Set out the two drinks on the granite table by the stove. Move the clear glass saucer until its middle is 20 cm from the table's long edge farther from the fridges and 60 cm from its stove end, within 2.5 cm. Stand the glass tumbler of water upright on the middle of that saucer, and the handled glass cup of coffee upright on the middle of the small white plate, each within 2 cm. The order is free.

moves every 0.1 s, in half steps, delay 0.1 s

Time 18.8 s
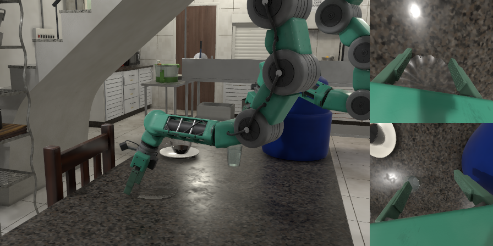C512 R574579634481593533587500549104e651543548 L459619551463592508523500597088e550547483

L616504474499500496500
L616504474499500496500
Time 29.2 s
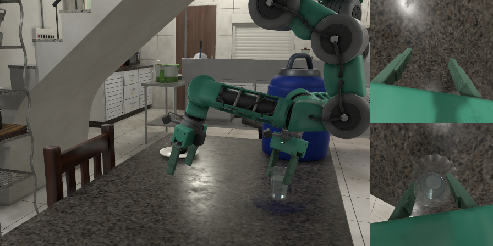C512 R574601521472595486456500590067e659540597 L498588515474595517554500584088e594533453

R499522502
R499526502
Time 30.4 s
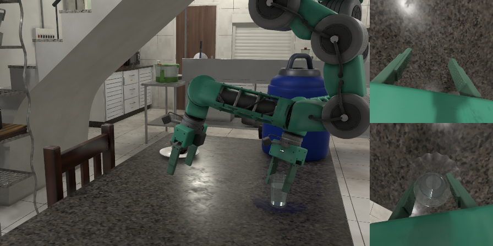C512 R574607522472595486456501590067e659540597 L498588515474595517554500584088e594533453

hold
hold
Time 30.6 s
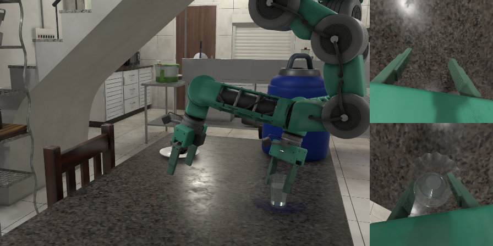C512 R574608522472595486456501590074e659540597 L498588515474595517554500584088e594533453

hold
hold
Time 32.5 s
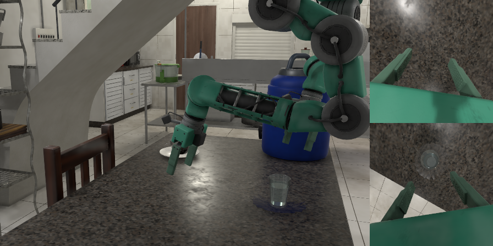C512 R589575529472595486456501590086e664528613 L498588515474595517554500584088e594534453

hold
hold
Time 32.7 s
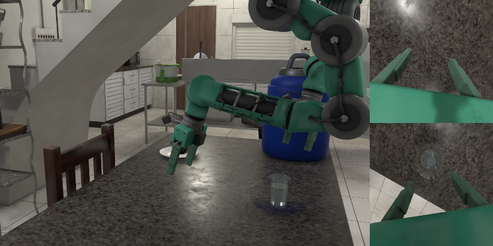C512 R589575529472595486456501590086e664528613 L498588515474595517554500584088e594534453

hold
hold
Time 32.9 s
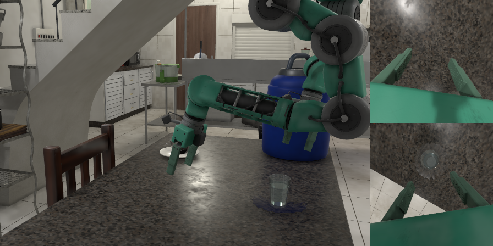C512 R589575529472595486456501590086e664528613 L498588515474595517554500584088e594534453

done
